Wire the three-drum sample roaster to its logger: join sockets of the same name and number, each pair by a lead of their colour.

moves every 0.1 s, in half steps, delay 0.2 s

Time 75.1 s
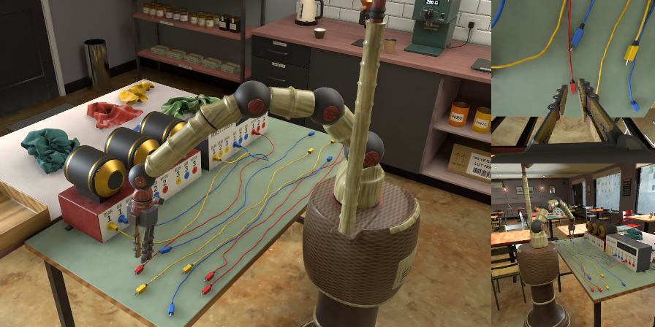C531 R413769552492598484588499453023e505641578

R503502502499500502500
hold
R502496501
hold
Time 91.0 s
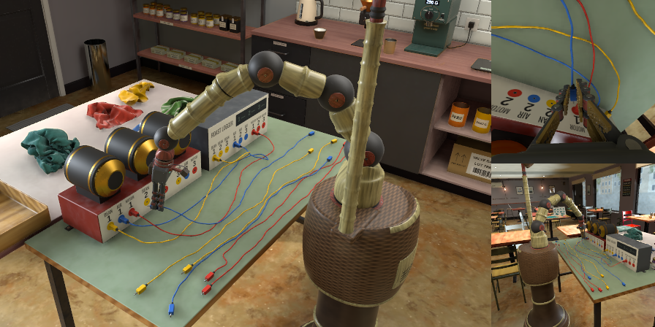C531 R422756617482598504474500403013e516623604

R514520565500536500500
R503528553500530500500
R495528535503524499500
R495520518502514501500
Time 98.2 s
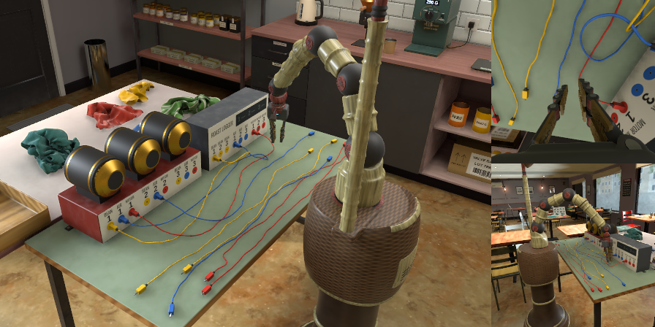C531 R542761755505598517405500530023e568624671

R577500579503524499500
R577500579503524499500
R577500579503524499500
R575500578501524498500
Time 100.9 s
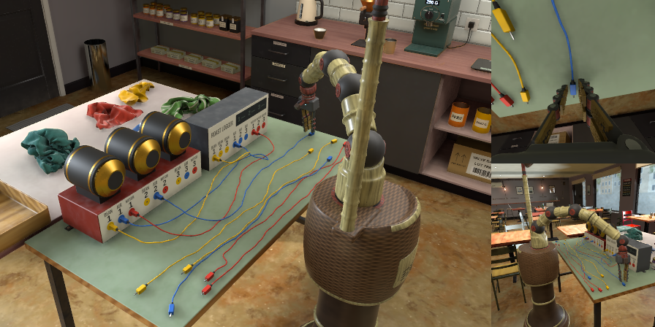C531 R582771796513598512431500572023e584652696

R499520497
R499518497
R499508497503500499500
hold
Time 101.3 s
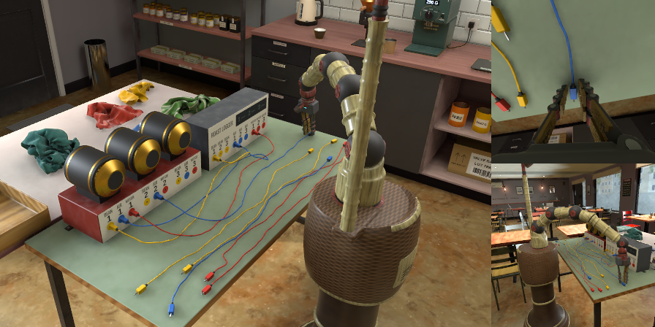C531 R582775796513598512431501572023e584655697

R501498496
hold
hold
R502498497500500500477
hold
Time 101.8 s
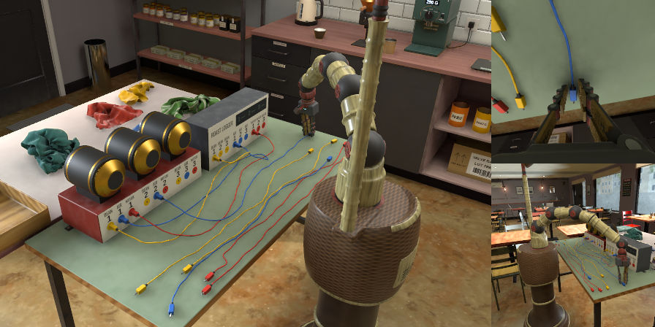C531 R582776796513598513431500572023e584655697

hold
hold
hold
hold
hold
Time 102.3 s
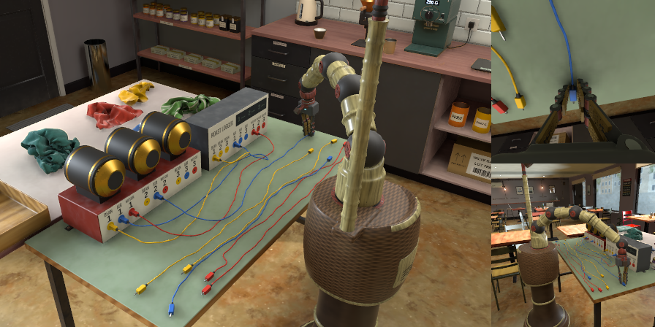C531 R582776796513598513431500572014e584655697

hold
hold
hold
hold
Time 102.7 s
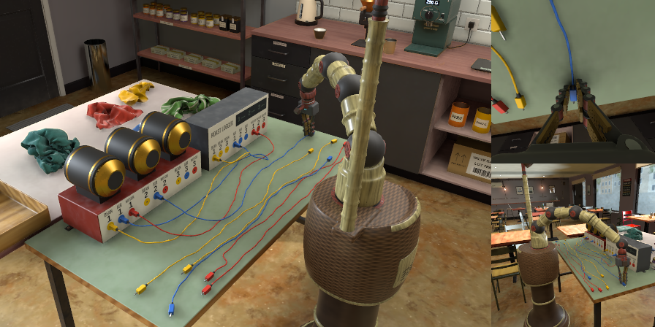C531 R582776796513598513431500572014e584655697

hold
R499472497
R498446496500496500500
R490418493500488500500
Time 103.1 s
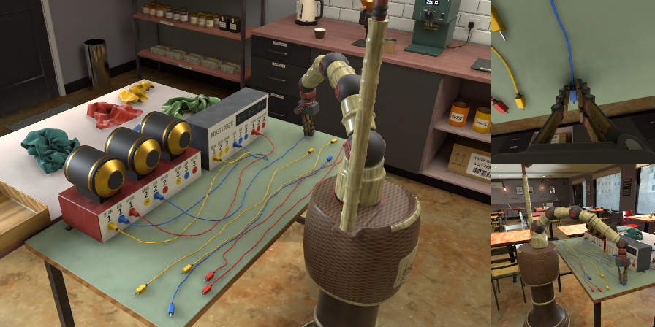C531 R582776796513598513431500572013e584655697

R482416483500478500500
R466436475500470500500
R453466463499464502500
R443490456497460501500
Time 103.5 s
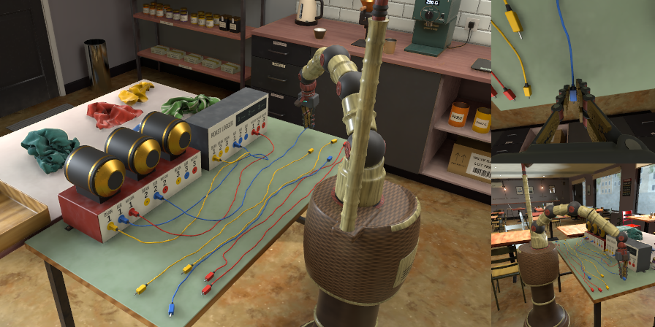C531 R579761795512598515423500564013e583642691

R441492455500460500500
R440492454500460500500
R440492454500462500500
R440492454499462502500
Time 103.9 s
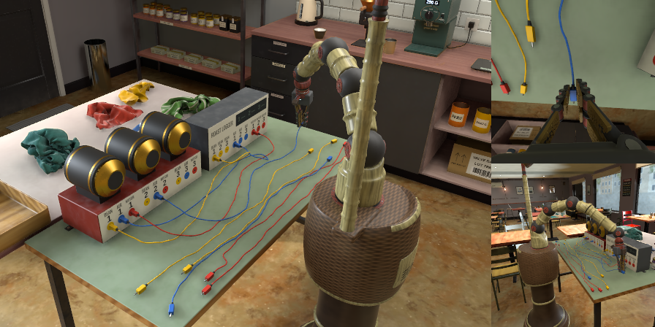C531 R566759785507598518407500536013e578635685

R442494453499460502500
R441492455499460502500
R440492454500460500500
R440492454500460500500
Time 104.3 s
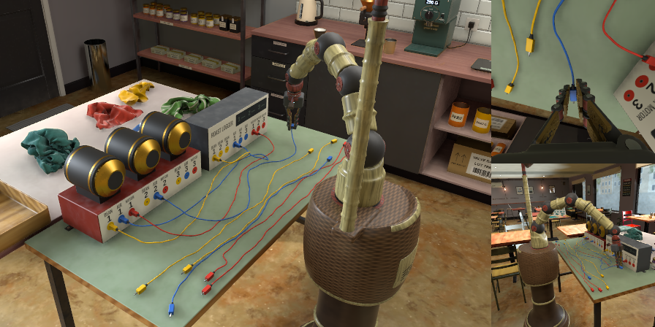C531 R553758776502598519400500508013e574630680

R441494452499462502500
R440492454499462502500
R441494455499460502500
R440492457500460500500
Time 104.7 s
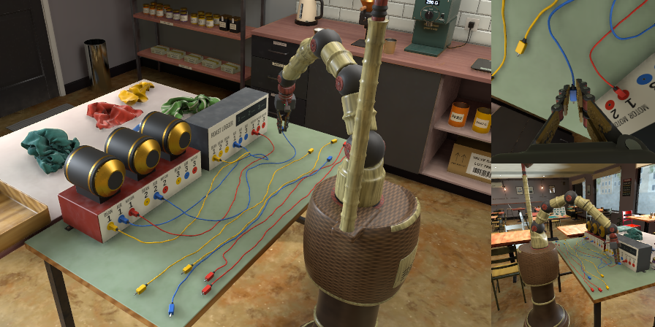C531 R540757767497598518402500480013e569626675

R441494452500460500500
R441492452500460500500
R440492454499462502500
R440494454499462502500
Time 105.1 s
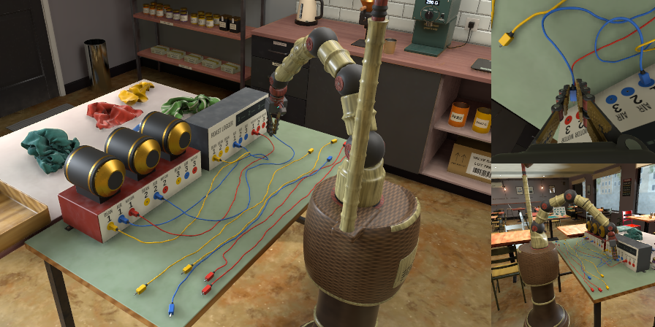C531 R529757759493598517410501456013e565624670

R438498455499460502500
R440508464500460500500
R442520472499462502500
R452528484499466502500
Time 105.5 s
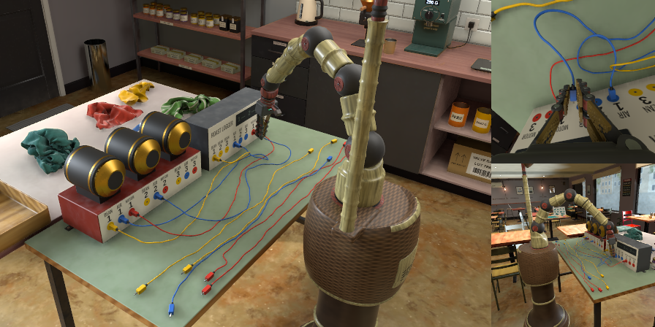C531 R516757751488598514426501432013e560624668

R464530492499474502500
R479522498500484500500
R491512499
hold
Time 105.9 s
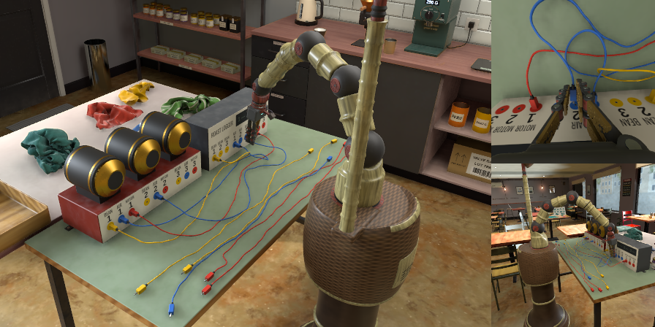C531 R506764748485598510444500417013e555629670

hold
R501496498
hold
hold
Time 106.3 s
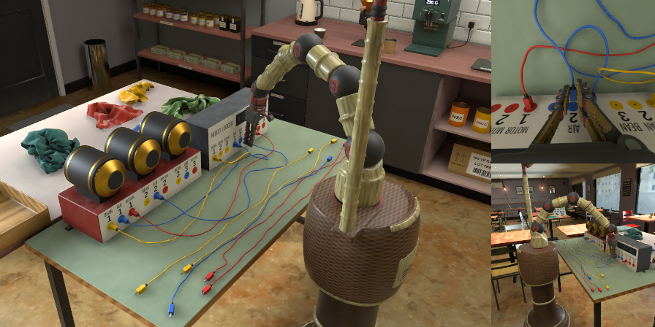C531 R505764749485598510444500417013e555630671

hold
hold
hold
R501496498
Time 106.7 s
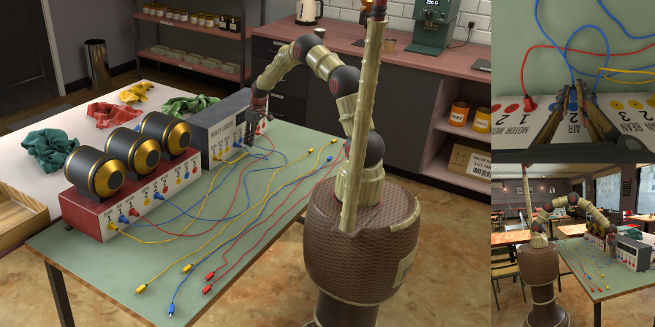C531 R505765749485598510444500417013e555630671

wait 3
R498496499
R494496501
R491496503502500501500
R489494505
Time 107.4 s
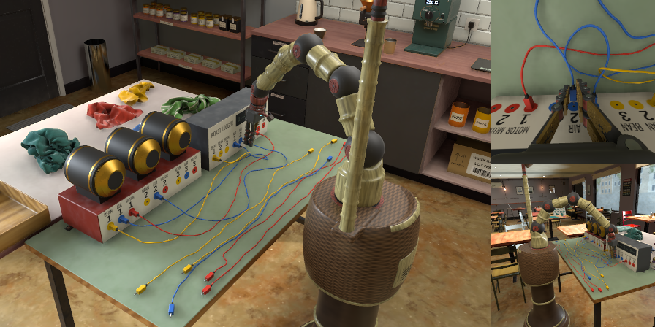C531 R505765749485598510444500417013e555631671

R491494503501500503500
R491494503502500504500
R489494505
R487492508502500504500
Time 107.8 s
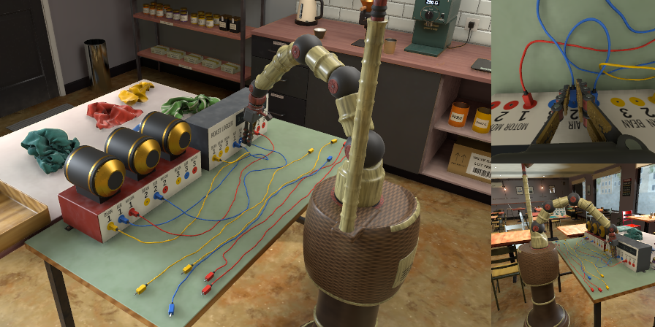C531 R503764751484598510444500417013e554631671

R483490510504500505500
R483490510
R482490512
R478488514
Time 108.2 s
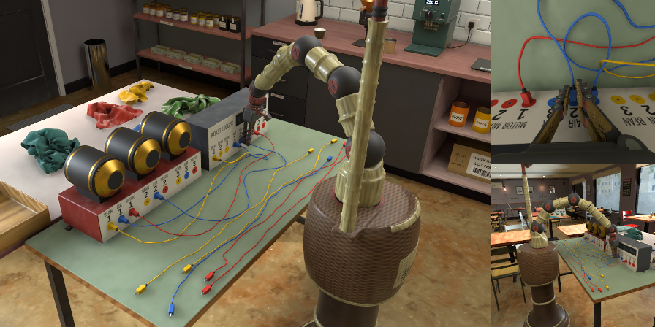C531 R502765751483598511444500417013e553632672

R474488516505500506500
R474488516
hold
hold
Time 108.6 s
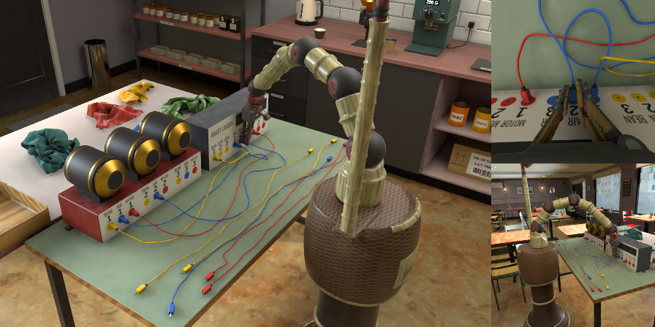C531 R501765752484598510444499417013e552634673

R488492507503500502510
R498494499501500498500
R501496498
hold
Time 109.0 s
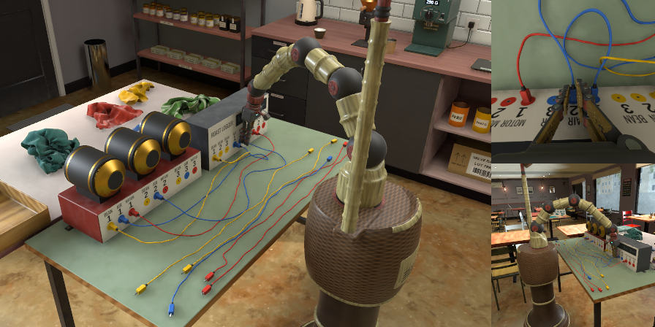C531 R501764752486598510445500417013e552634673

R503496495
hold
hold
hold
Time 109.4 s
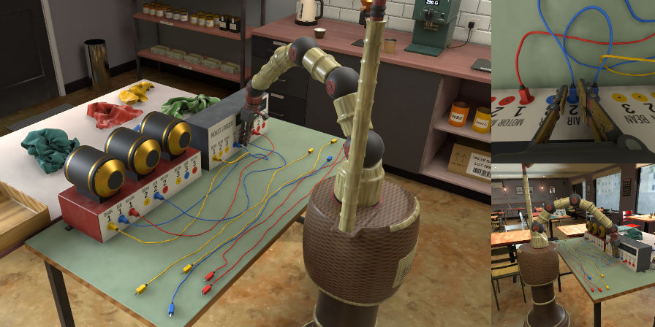C531 R500765752485598510444500417023e553633672

hold
hold
hold
R508482491
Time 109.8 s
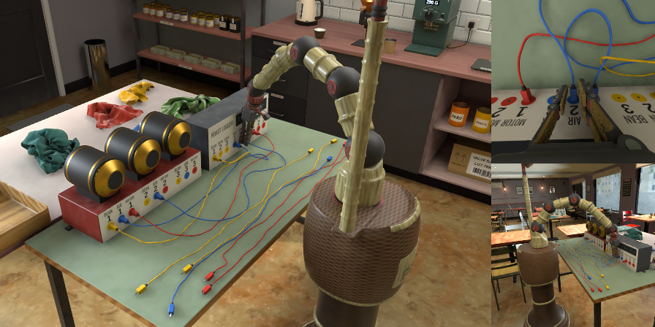C531 R501765752485598510444500417023e553633672

R519466486500502500500
R534452482500512500500
R545454480500522500500
R555470487500530500500
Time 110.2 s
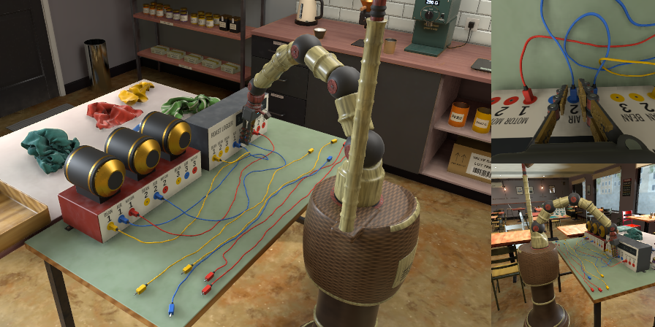C531 R504759750485598511442500419023e556628670

R561488493498536499500
R563500500498540499500
R562502501501540498500
R565504501501538498500
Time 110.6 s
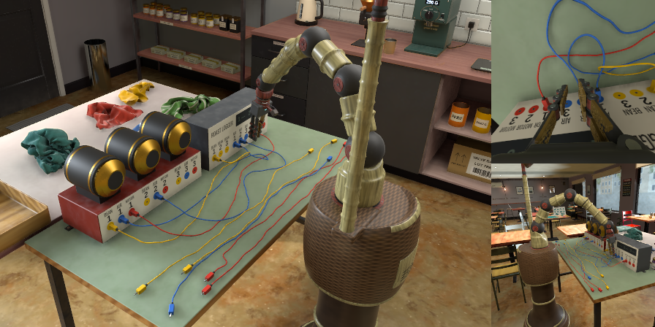C531 R517756749488598514424500436023e561622666

R566502499500538500500
R566502499500540500500
R566504499498540499500
R563504500499538497500
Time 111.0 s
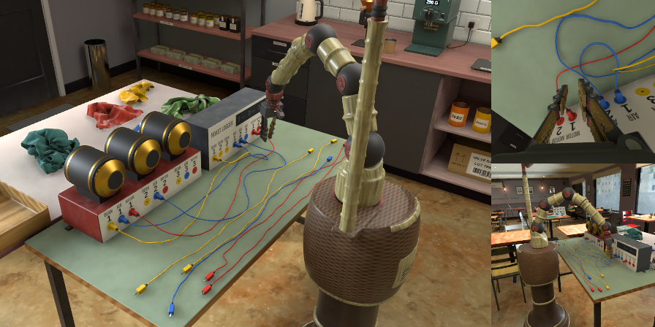C531 R529757749491598517410499456023e567620666

R563504500501538498500
R563504500501538498500
R565502501500538500500
R566502499500540500500
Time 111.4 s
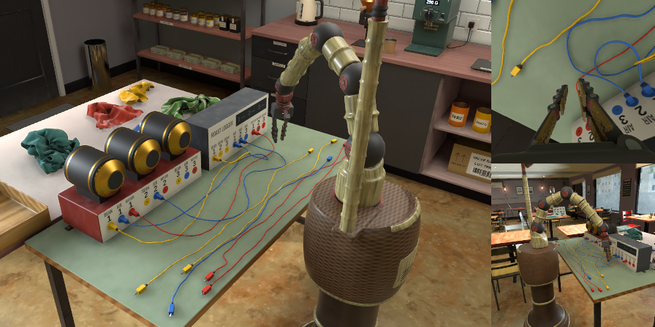C531 R544759750497598518401500487023e571619666

R566504499501540498500
R563504500499538497500
R563504500499538497500
R565504501500538500500
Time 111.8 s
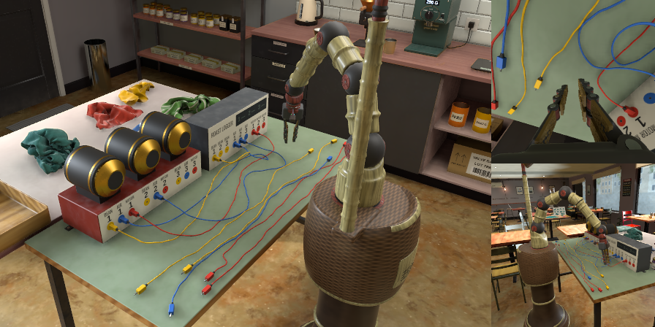C531 R557761750502598518401500515023e576618667

R566506499500540500500
R559514499501540498500
R549524499501538498500
R536530498501532498500
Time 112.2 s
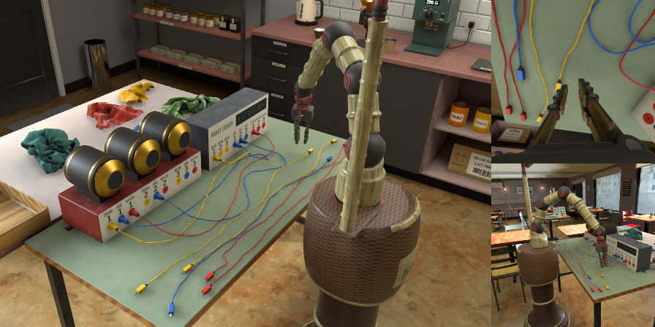C531 R570763750507598516409499542023e581620668

R521528497501526498500
R509520497500516500500
R502510497
hold
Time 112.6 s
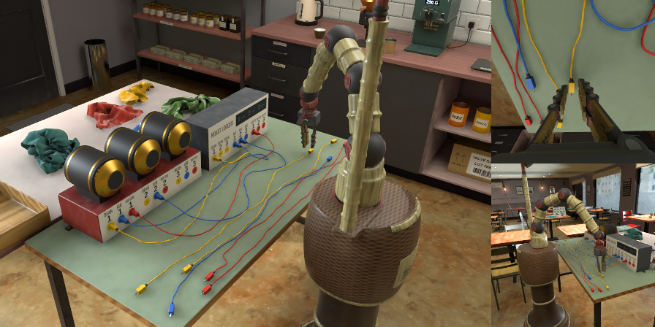C531 R576769750510598515419500558023e582624672

hold
hold
hold
R501504498
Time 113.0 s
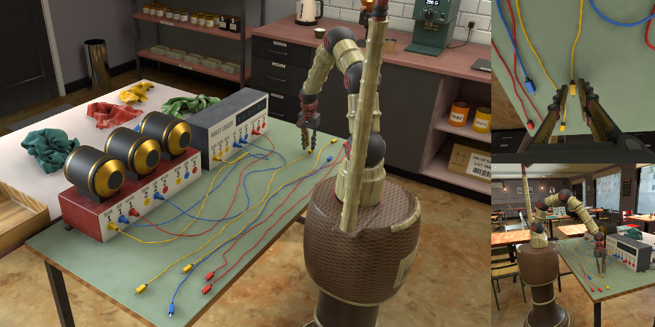C531 R576770750510598515419500559023e582624672

R501510498
R502520497
R502522497501498498500
R502520494
R501510496
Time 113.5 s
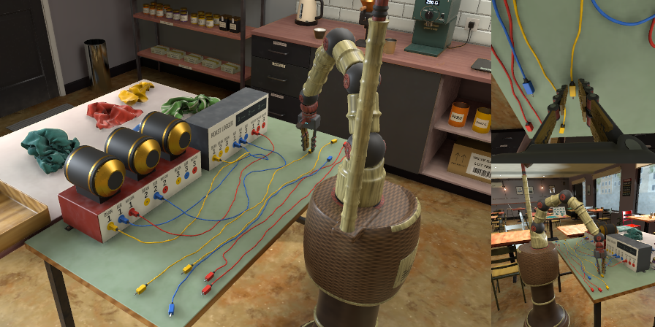C531 R576774750510598515419500559023e581627674

hold
R501500498
hold
hold
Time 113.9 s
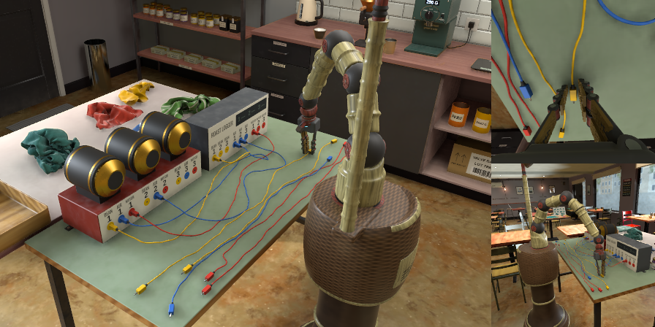C531 R576776750511598515419500558023e581628674

R501500498500500500477
hold
hold
hold
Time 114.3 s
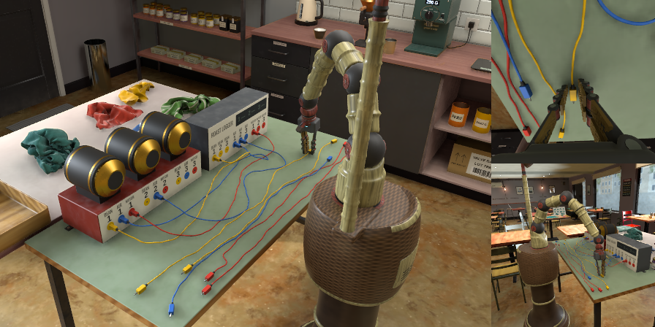C531 R576776750510598515419500558023e581628674

hold
hold
hold
hold
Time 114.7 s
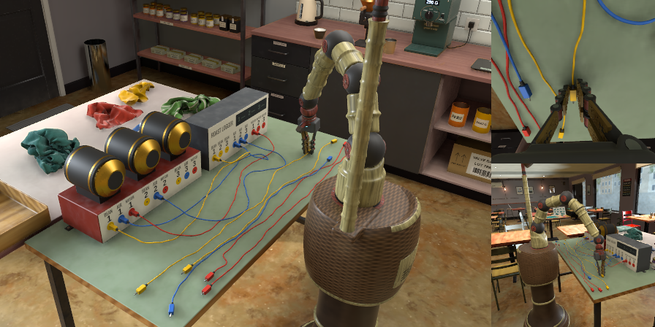C531 R576776750510598515419500558014e581628674

hold
hold
hold
hold
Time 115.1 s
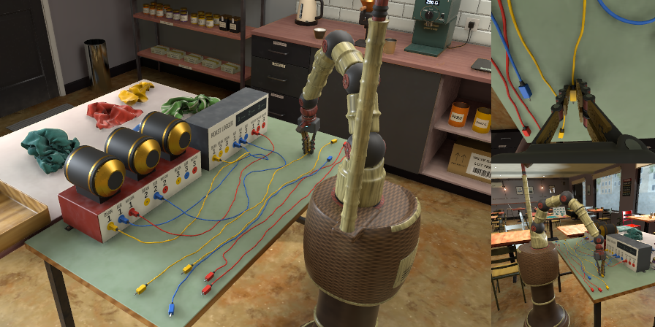C531 R576776750510598515419500558013e581628674

hold
hold
R501474496
R499448497500498500500
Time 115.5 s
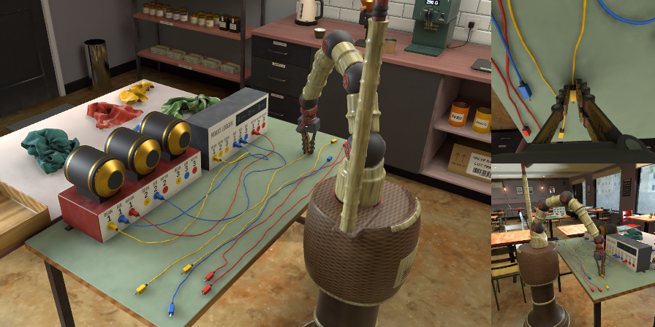C531 R576776750510598515419500558013e581628674

R488420504500488500500
R473414508500478500500
R448436520500470500500
R428466528498464499500
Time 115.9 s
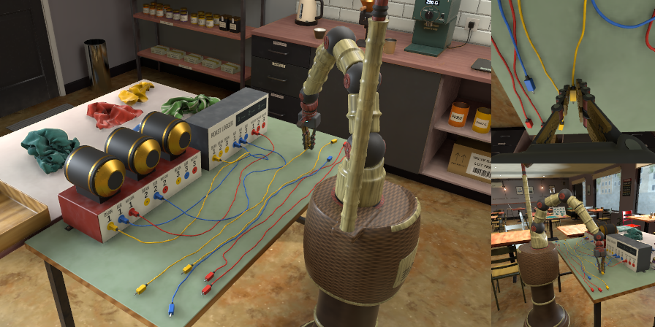C531 R573763751509598516414500551013e581620669

R413488528498462499500
R405490522502462501500
R403492507501462503500
R405488493501460503500
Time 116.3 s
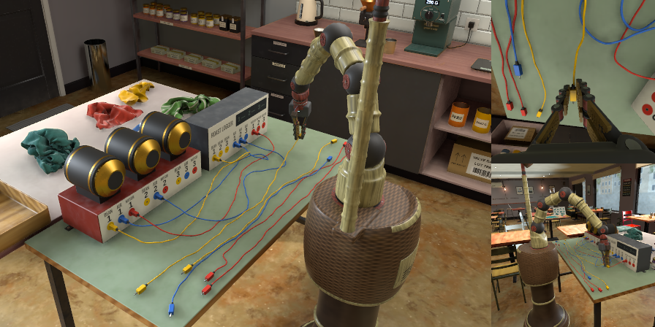C531 R556759757506598517404501527013e574621670

R408490478501460503500
R408492468502462501500
R412492459500462500500
R416492450499462502500
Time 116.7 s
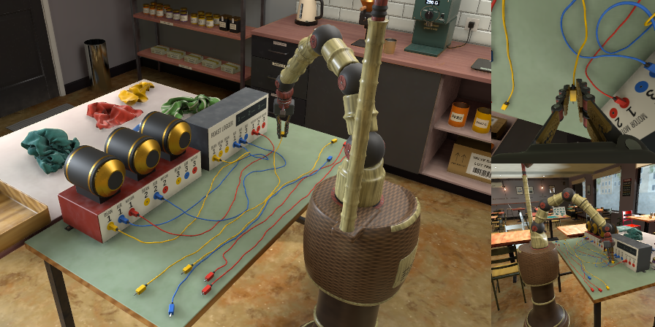C531 R539758756501598518400500503013e567622668

R420494443499460502500
R424494438499460502500
R426492435499462502500
R427492433499462502500
